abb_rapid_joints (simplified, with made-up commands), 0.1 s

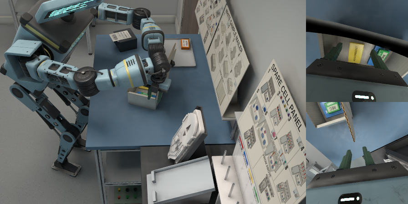R joints 131 19 -84 50 94 -108 -57, 642 -195 181, -10 0 -100, 100 0 -10, 34. L joints 117 14 -84 78 85 -93 64, 571 45 48, 1 0 -100, 2 -100 0, 86. Torso joints 350. Base. Camera 958 -1286 1318, -20 67 -72, 95 31 3
T_ROB_R: MoveAbsJ [130.6,18.7,-83.5,50.4,94.3,-107.8,-57.0], v10, fine, tool0;
T_ROB_R: g_MoveTo 34.0;
T_ROB_L: MoveAbsJ [116.8,14.2,-84.3,77.6,84.5,-93.4,64.2], v10, fine, tool0;
T_ROB_L: g_MoveTo 85.8;
Set_torso [349.8];
Set_base [0.0,0.0,0.0];

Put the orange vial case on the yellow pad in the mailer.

T_ROB_R: MoveAbsJ [130.6,18.6,-83.5,50.3,94.2,-107.8,-57.0], v10, fine, tool0;
T_ROB_L: MoveAbsJ [120.9,14.5,-81.0,77.7,87.5,-98.6,64.1], v400, fine, tool0;
Set_base [-0.1,-0.2,0.0];
